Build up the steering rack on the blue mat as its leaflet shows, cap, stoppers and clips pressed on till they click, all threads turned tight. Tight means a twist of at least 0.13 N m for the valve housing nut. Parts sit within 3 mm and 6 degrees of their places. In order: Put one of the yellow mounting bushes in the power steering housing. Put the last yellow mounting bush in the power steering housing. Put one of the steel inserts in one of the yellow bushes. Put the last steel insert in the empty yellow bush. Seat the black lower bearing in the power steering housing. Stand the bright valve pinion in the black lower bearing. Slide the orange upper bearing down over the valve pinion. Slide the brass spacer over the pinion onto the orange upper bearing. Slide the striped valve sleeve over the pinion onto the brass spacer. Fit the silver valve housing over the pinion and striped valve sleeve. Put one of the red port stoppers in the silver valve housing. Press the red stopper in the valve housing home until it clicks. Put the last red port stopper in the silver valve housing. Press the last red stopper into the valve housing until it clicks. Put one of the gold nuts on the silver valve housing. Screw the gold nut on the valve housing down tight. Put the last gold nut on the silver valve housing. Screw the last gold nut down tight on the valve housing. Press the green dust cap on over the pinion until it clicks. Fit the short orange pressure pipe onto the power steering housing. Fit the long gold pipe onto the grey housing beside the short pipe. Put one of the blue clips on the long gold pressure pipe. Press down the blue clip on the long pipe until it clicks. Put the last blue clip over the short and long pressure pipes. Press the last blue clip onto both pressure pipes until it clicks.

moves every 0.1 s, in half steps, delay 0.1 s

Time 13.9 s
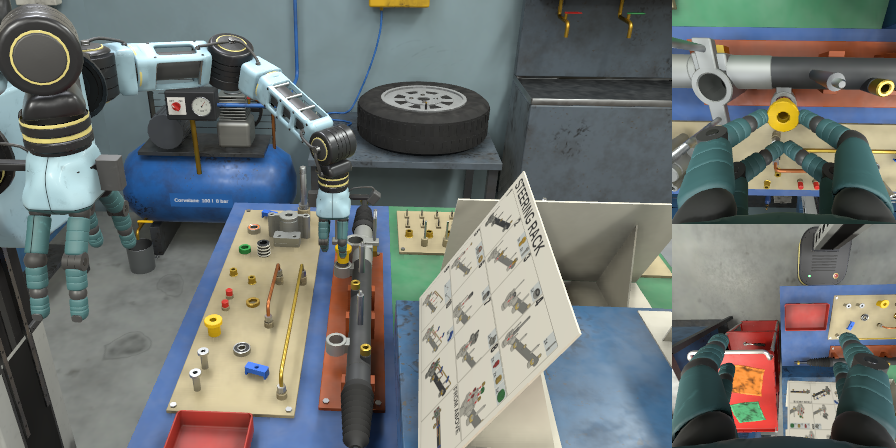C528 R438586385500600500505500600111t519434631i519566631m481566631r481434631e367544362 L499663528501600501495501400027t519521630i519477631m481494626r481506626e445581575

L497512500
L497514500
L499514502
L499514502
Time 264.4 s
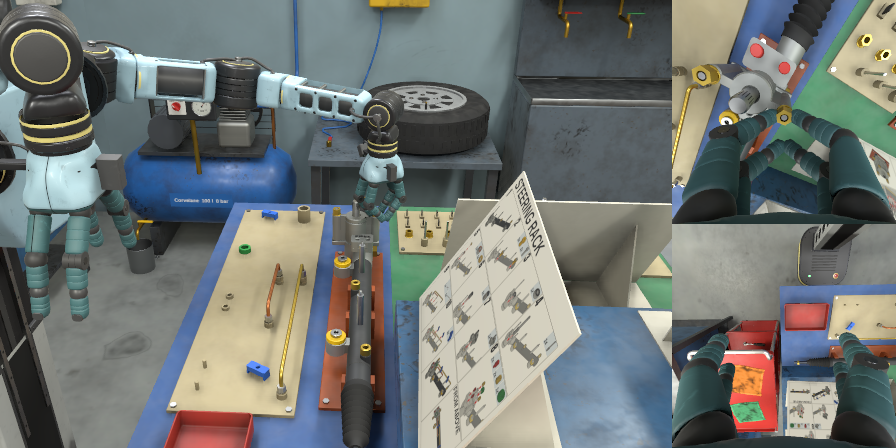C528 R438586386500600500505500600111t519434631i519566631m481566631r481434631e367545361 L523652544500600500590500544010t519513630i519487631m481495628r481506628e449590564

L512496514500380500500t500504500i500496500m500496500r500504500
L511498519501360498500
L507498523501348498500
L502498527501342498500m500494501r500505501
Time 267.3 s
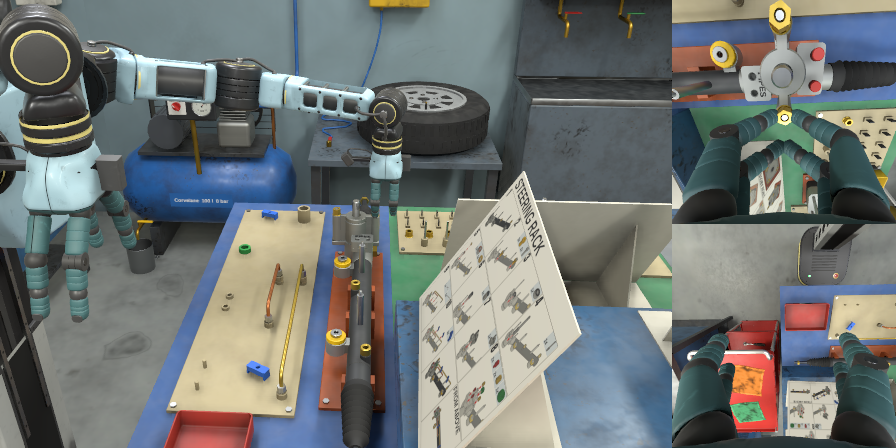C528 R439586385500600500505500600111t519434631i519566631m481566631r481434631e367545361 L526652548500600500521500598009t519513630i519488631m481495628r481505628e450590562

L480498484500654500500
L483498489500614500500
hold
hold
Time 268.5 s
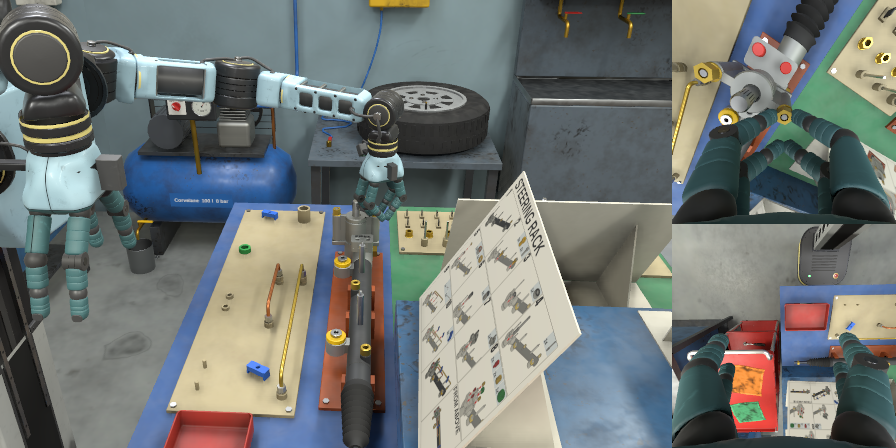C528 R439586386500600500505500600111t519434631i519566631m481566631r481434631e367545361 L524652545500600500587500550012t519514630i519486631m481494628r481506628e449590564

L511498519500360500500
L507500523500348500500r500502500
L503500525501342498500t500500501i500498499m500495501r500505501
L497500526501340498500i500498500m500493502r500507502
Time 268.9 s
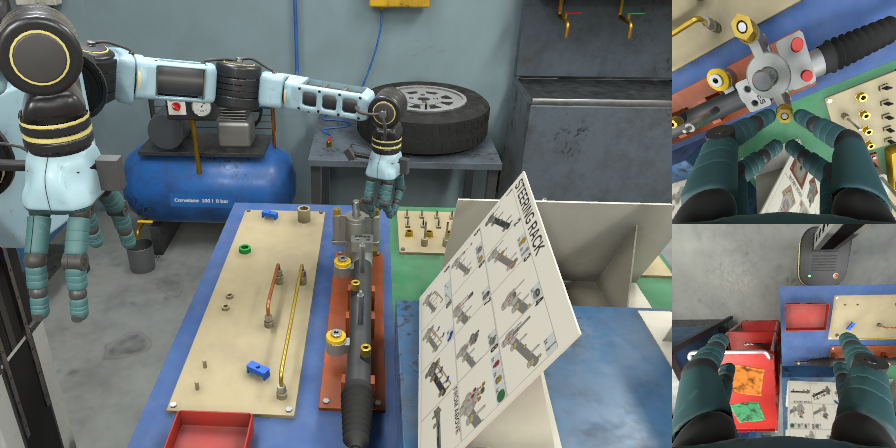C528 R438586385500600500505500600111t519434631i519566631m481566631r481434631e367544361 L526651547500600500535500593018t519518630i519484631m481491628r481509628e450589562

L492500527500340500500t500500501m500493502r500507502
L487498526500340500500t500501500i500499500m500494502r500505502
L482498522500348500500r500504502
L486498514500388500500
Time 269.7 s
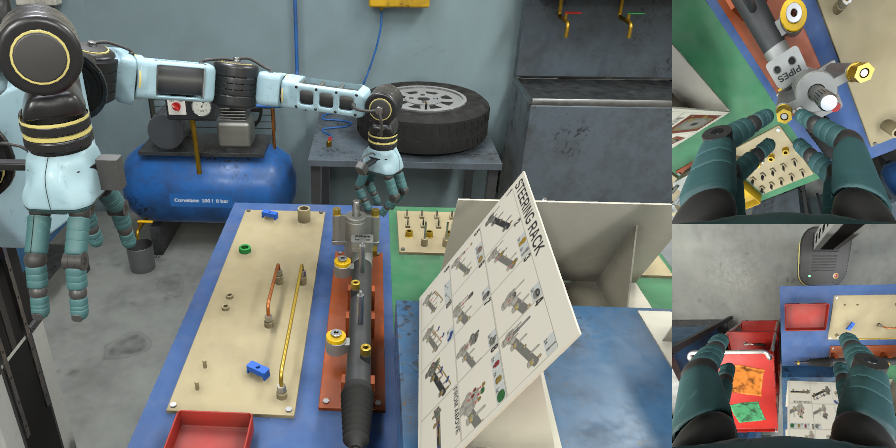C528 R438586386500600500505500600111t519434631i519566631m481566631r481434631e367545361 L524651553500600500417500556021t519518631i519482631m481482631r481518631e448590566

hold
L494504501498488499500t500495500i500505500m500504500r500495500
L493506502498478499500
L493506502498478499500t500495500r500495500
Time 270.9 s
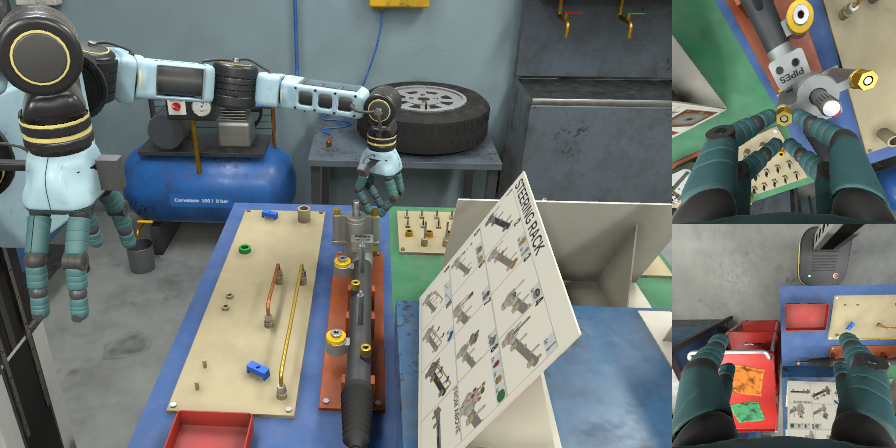C528 R438586385500600500505500600111t519434631i519566631m481566631r481434631e367544361 L524652553500600499415500552014t519515631i519485631m481491632r481506631e448591567

L504500495501552498500t500476488i500533481m500532477r500468477
L504500495500554500500t499469480i500543467m500540462r500460462
L504498495500554500500t499471481i500541468m500539464r500461463
L503498493500554500500t499471482i500542468r500460464
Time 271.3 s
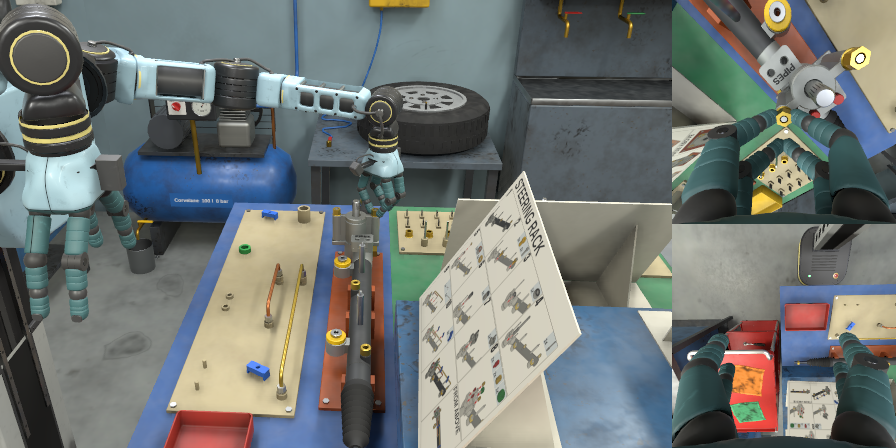C528 R438586385500600500505500600111t519434631i519566631m481566631r481434631e367544361 L524652552500600500430500571009t519512630i519487630m481495631r481504631e449591565

L503498493500554500500m500539465
L503498493500554500500
L503498493500554500500
L502498491500554500500
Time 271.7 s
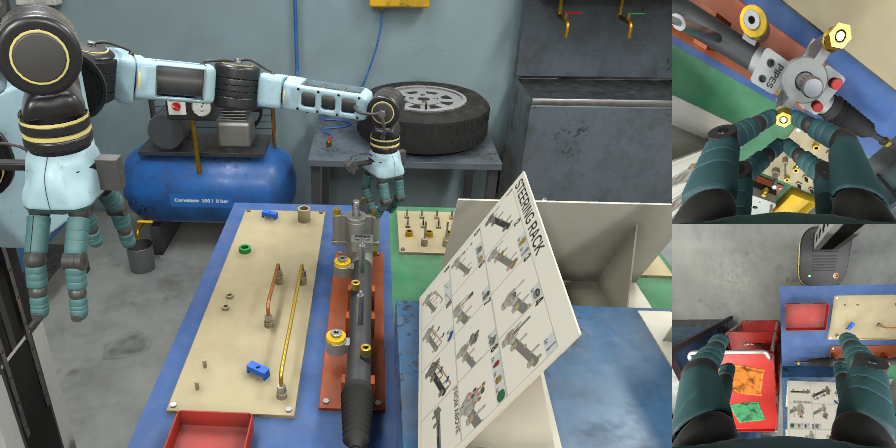C528 R438586385500600500505500600111t519434631i519566631m481566631r481434631e367544361 L525653551500600500457500590008t518511630i519487630m481495630r481504630e450590563

L502498491500554500500
L500498490500554500500
L500498490500554500500
L500496490498554499500
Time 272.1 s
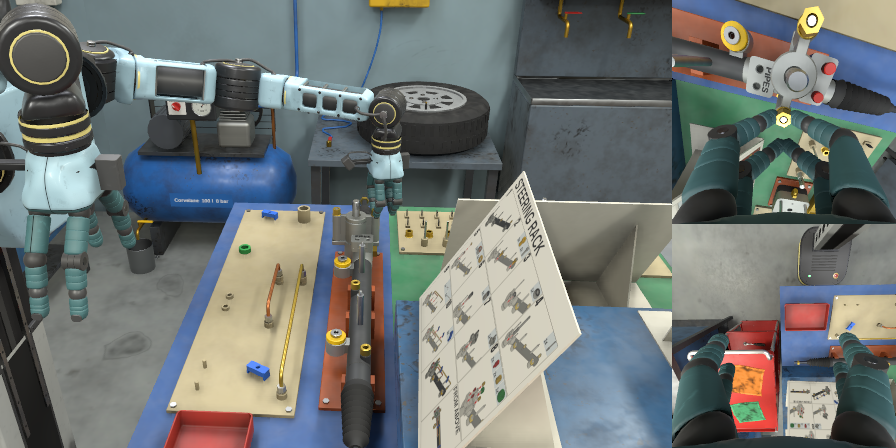C528 R438586386500600500505500600111t519434631i519566631m481566631r481434631e367544361 L526653550500600500484500599008t518511630i519487630m481495630r481504630e450590562

L499496489498554499500
L498498490500554500500
L498498490501554498500
L496496489501554498500t501472483i499542467
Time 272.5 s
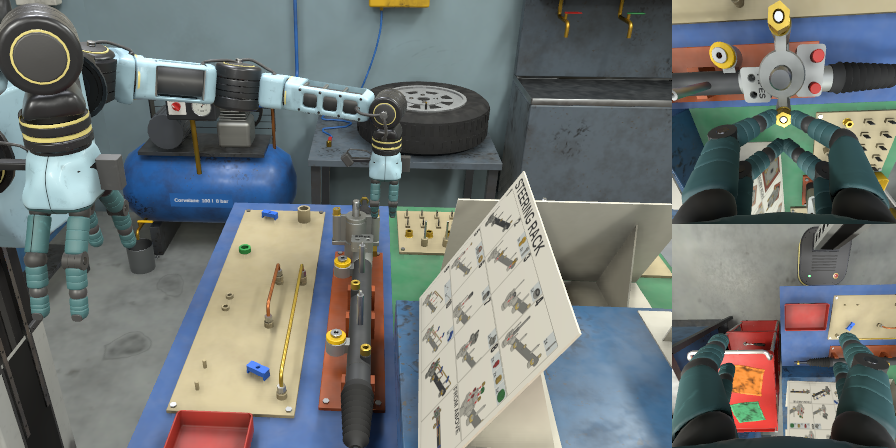C528 R438586386500600500505500600111t519434631i519566631m481566631r481434631e367544361 L526653548500600499514501599008t518511630i519487630m481495630r481504630e450590562

L496496489500554500500
L496498489500554500500
L495498491500552500500
L493496492500538500500
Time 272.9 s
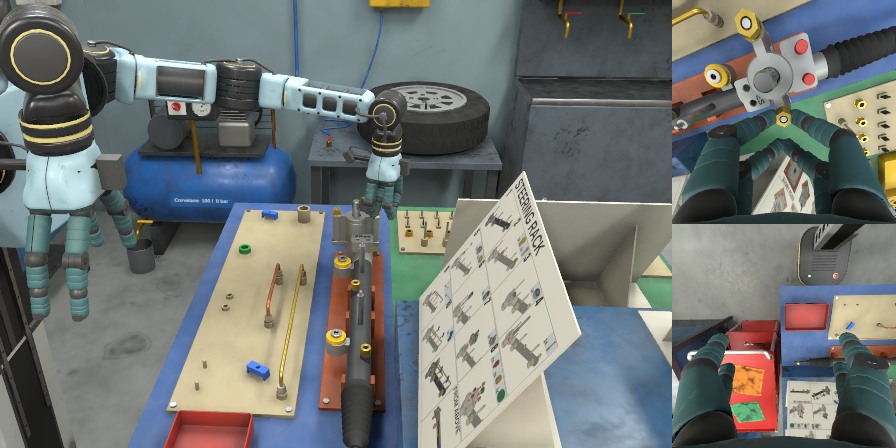C528 R439586386500600500505500600111t519434631i519566631m481566631r481434631e367544361 L525653547499600500542500591008t519511630i519487630m481495630r481504630e450590562

hold
hold
hold
hold
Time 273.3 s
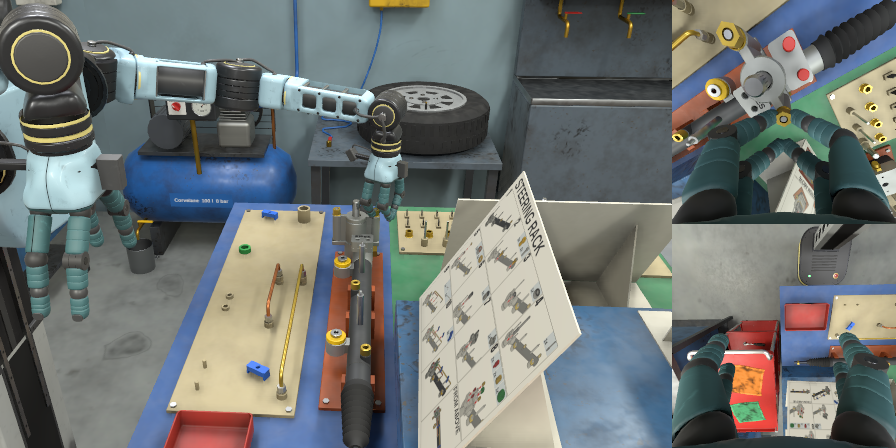C528 R439586386500600500505500600111t519434631i519566631m481566631r481434631e367544361 L525653546499600500556501583008t519512630i519487630m481495630r481504630e450590562

hold
L497496497498510499500
L495496496498522499500
L495498493500532500500
L492498494500534500500
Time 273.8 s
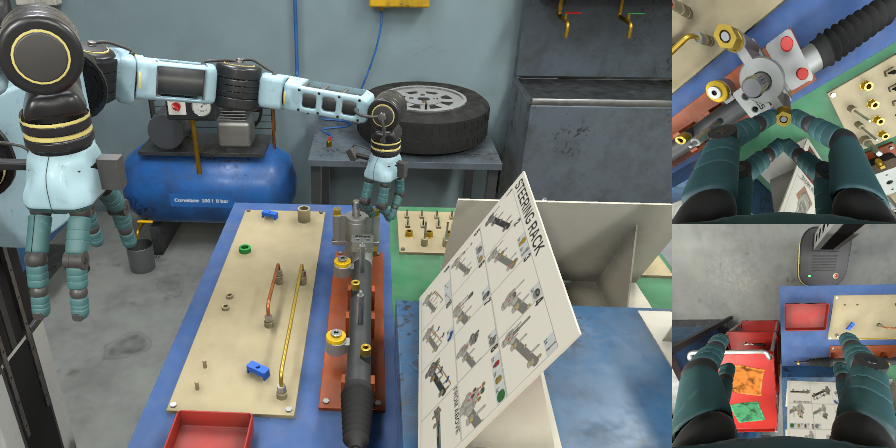C528 R439586386500600500505500600111t519434631i519566631m481566631r481434631e367545361 L525653546500600499560501580008t519511630i519487630m481495630r481504630e450590562

L494496495500526500500
hold
hold
hold
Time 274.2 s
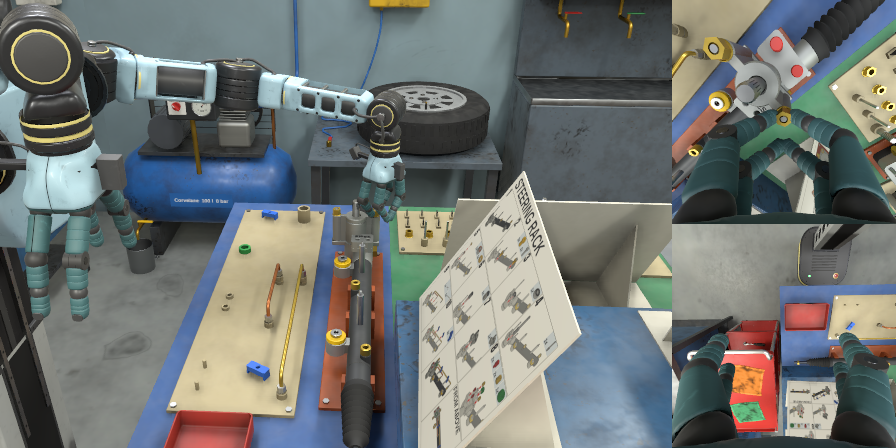C528 R439586386500600500505500600111t519434631i519566631m481566631r481434631e367544361 L524653546499600499571501570008t520511630i519487630m481495630r481504630e450590563

hold
L498494499501492498500t499478488i500534477m500532475r500468475
L500492500501478498500t500492497i500513495m500512494r500488494
L502492504501448498500t500501500i500499500m500499500r500501500
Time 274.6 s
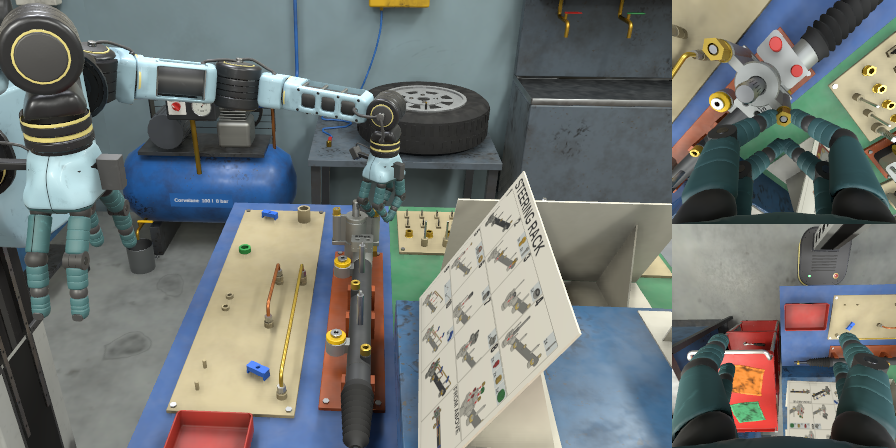C528 R439586386500600500505500600111t519434631i519566631m481566631r481434631e367545361 L524652546500600499570501571009t519512630i519487630m481495630r481504630e450590563

L505492509500414500500t500503500i500497500m500497500r500503500
L505494517500382500500t500504500i500495500m500495500r500505500
L502496522500362500500t500506500i500493500m500490500r500511500
L498498524500350500500t499507500i500496500
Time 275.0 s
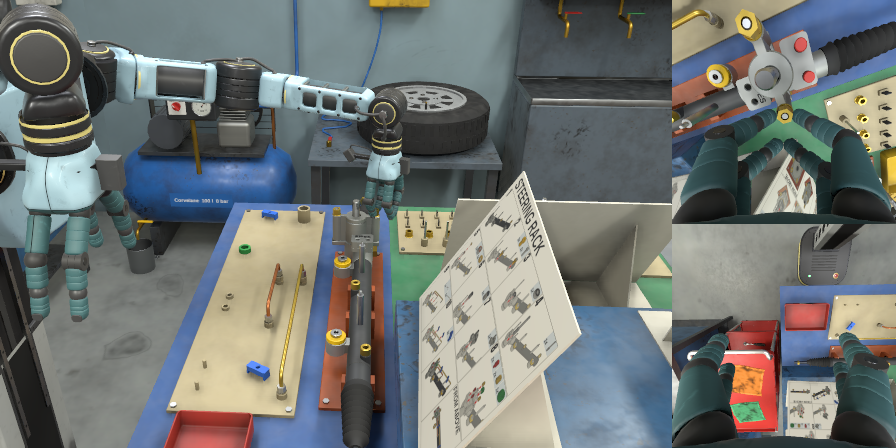C528 R438586385500600500505500600111t519434631i519566631m481566631r481434631e367544361 L526652547500600499541501591015t519516630i519484631m481492631r481507631e450590562

L494500526500354500500t499506500i500499500m500492500r500508500
L494500521500390500500t499500500m500496500
Lt500497500r500502500
hold
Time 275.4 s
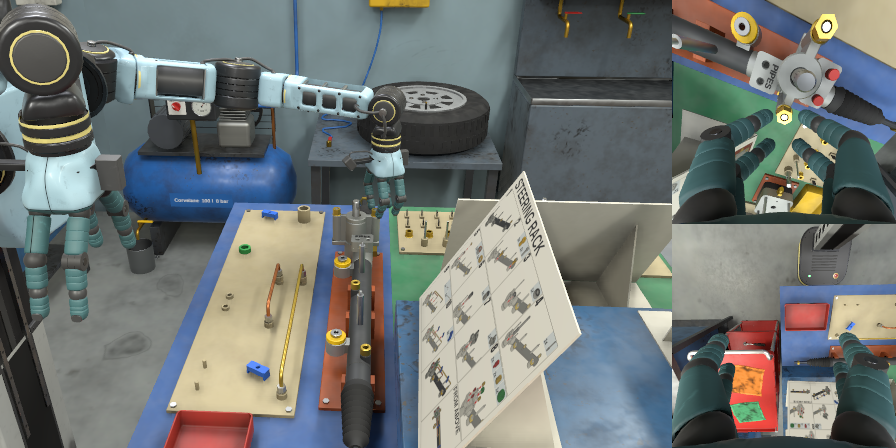C528 R438586386500600500505500600111t519434631i519566631m481566631r481434631e367545361 L526652550500600500462500593024t518521630i519481631m481482631r481517631e450590563

Lr500501500
hold
hold
L496500499500502500500t500497500i500504500m500505500r500495500
L496502499500504500500t500497500
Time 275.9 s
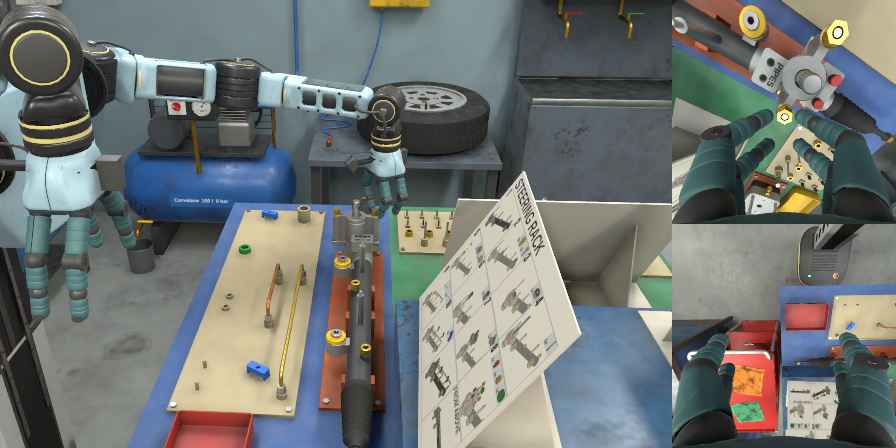C528 R438586385500600500505500600111t519434631i519566631m481566631r481434631e367545361 L526652551500600500456500590022t519519630i519481631m481482631r481518631e450590564

Lt500497500
L497502500t500497500i500504500m500505500r500495500
Lt500497500i500504500m500505500r500495500
L497500500500502500500
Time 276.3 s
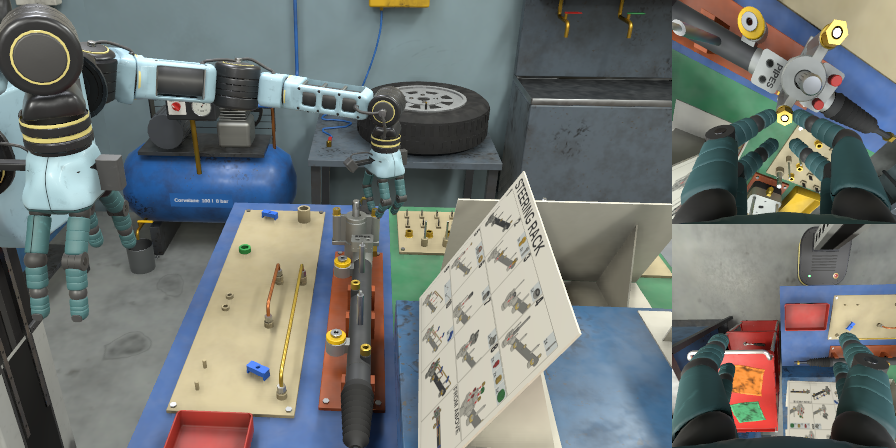C528 R438586385500600500505500600111t519434631i519566631m481566631r481434631e367545361 L525652551500600500457500590014t519516630i519485631m481487631r481513631e450590563

L497500500500510500500t500502500i500499500m500505500r500495500
L498500499500520500500m500505500r500495500
L498500496500534500500m500505500r500495500
L499498494500544500500t500495499i500509497m500508497r500492497
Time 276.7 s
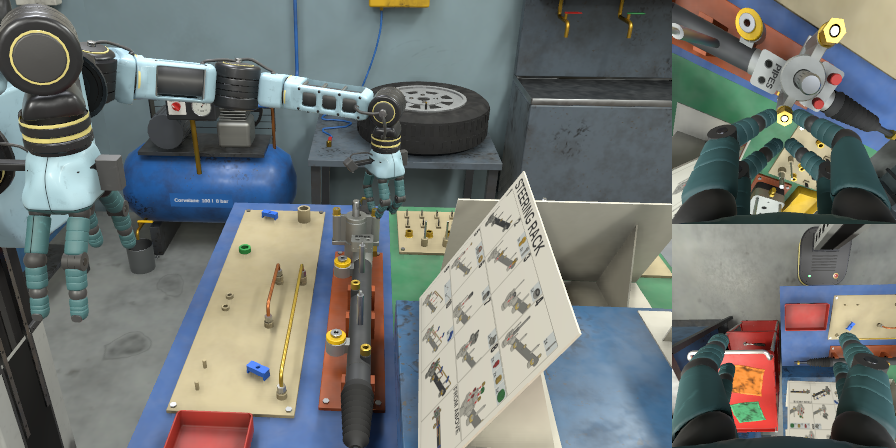C528 R438586385500600500505500600111t519434631i519566631m481566631r481434631e367544361 L525652550500600500461500592015t519516631i519485631m481492631r481508631e450590563

L498498493500550500500t500482492i500527486m500524484r500476484
L498498493500552500500t500472485i500540472m500537469r500463469
L498498493500552500500t500471482i500542467m500539464r500461464
L496496492500550500500m500538465r500462465
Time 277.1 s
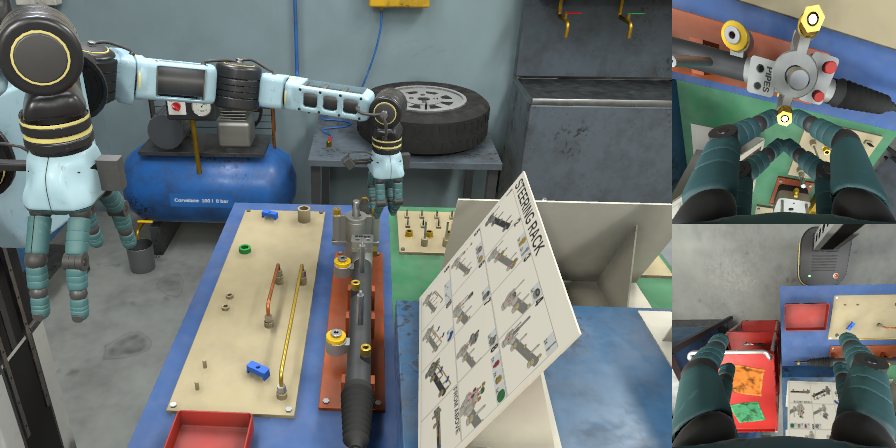C528 R439586385500600500505500600111t519434631i519566631m481566631r481434631e367545361 L526652549500600500485500599009t519513630i519488630m481495630r481505630e450590562

L497496495500538500500
Lt499473484
Lr500462466
hold
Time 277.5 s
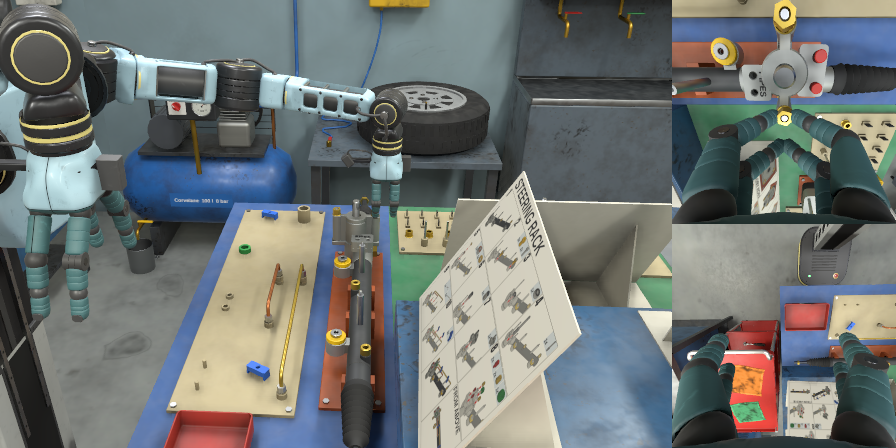C528 R439586386500600500505500600111t519434631i519566631m481566631r481434631e367545361 L526652548500600500507500600009t519513629i519488630m481495630r481505630e450590562

hold
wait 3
L494494501
hold
hold
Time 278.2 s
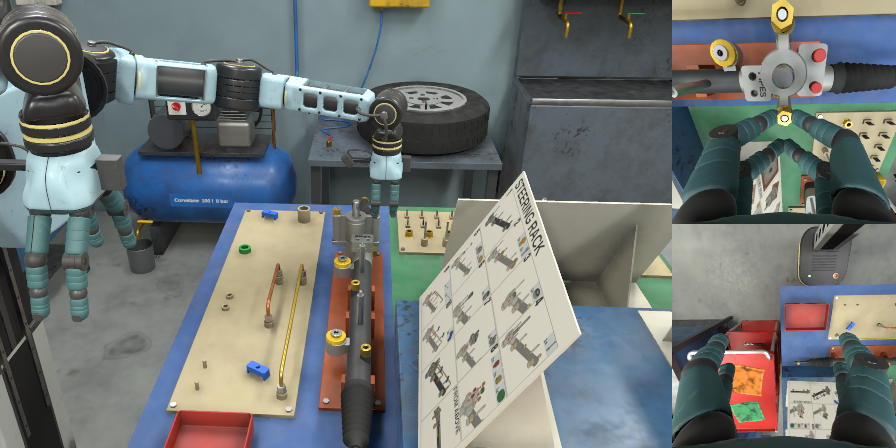C528 R439586386500600500505500600111t519434631i519566631m481566631r481434631e367545361 L526652548500600500508500600009t519513629i519488630m481495630r481505630e450590562

hold
hold
L494494498500512500500
L494494498500522500500
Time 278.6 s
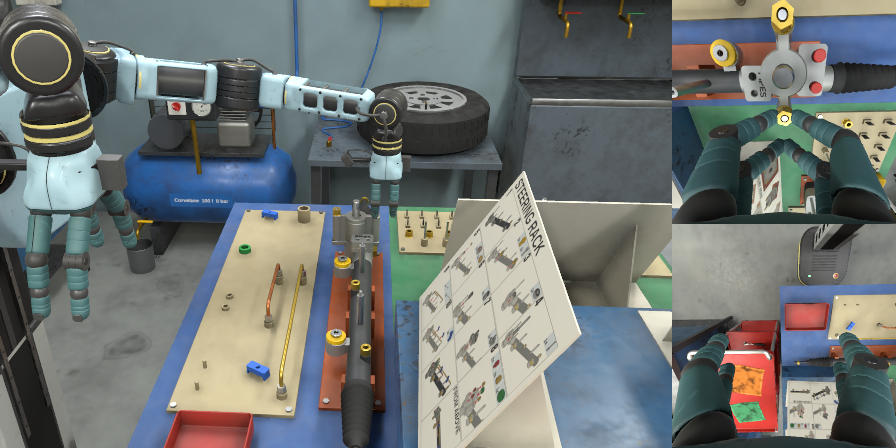C528 R439586386500600500505500600111t519434631i519566631m481566631r481434631e367545361 L526652548500600500508500600009t519513629i519488630m481495630r481505630e450590562

L494494495500532500500
L494494495500536500500
L494494495500538500500
L494494495500536500500
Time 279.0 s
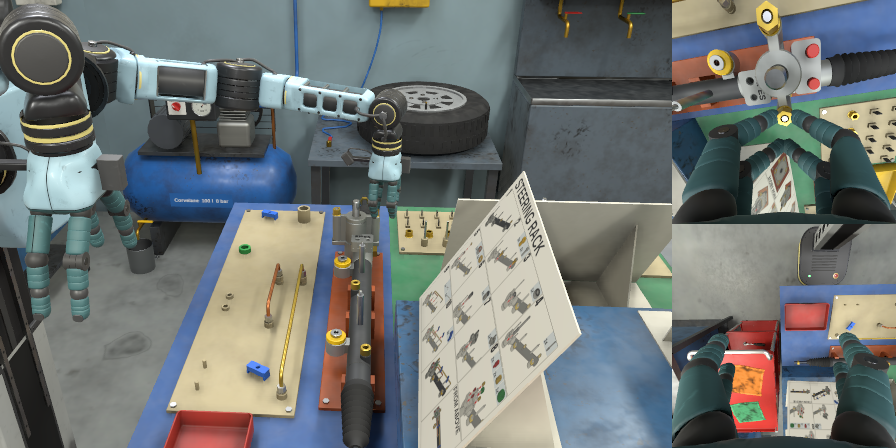C528 R439586386500600500505500600111t519434631i519566631m481566631r481434631e367545361 L526652547500600500524500597009t519513629i519488630m481495630r481505630e450590562

L493494497500528500500i501542466
L494494498
hold
hold
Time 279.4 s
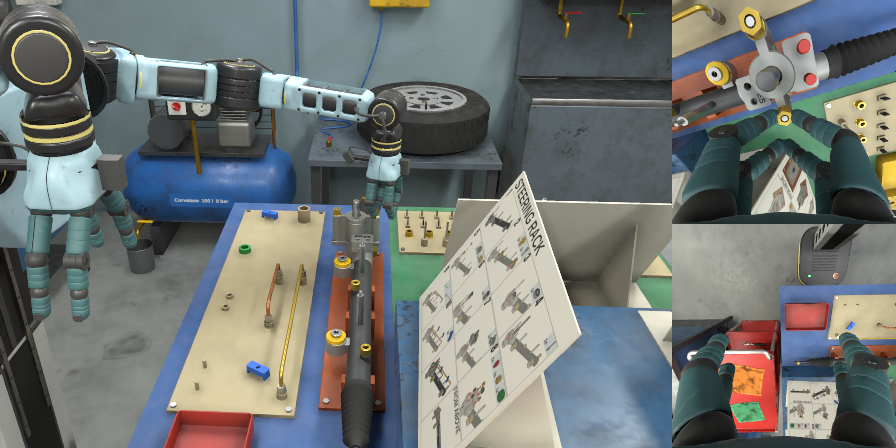C528 R439586386500600500505500600111t519434631i519566631m481566631r481434631e367545361 L525652547500600499536501593009t519513629i519488630m481495630r481505630e450590563

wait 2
Lt499480490i501535477m500531477r500469477
Lt499493499i501518492m500517491r500483491
Lt499517506i500486506m500480507r500520507
Lt499544504i500461505m500453505r500547505
Lt500544501i500455502m500443501r500557501
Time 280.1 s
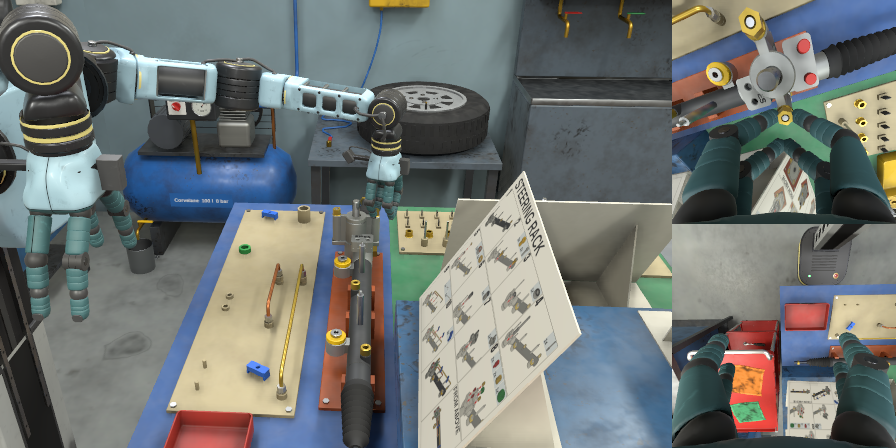C528 R439586385500600500505500600111t519434631i519566631m481566631r481434631e367545361 L525652547500600499537501593013t519516632i519487631m481494631r481506631e450590563

Lt500535496i500463498
Lt500518495i500473494m500473494r500527494
Lt500509498
hold
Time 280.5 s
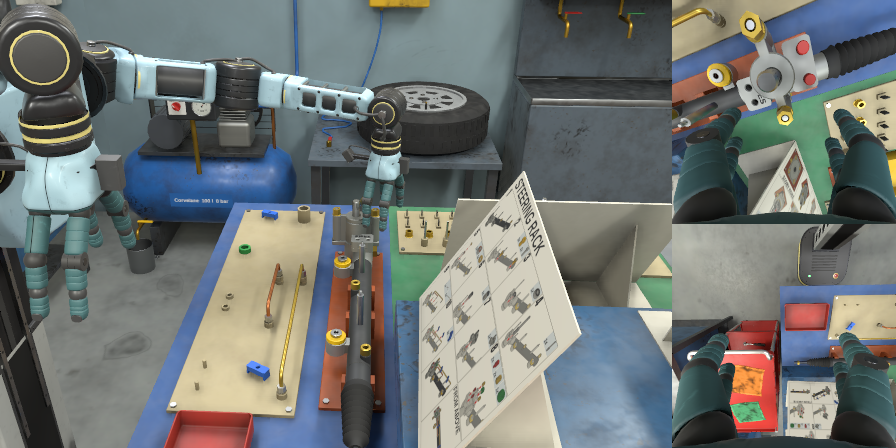C528 R438586385500600500505500600111t519434631i519566631m481566631r481434631e367544361 L525652547500600499538501593103t519562632i519443634m481440633r481560633e450590562

L488494503t500488500i500510499m500510499r500490499
L471486507500504500500t500488500i500512500
L443486513500508500500t500490499i500512500m500511500r500489500
L411496521500512500500t500490499i500511499m500511499r500489499
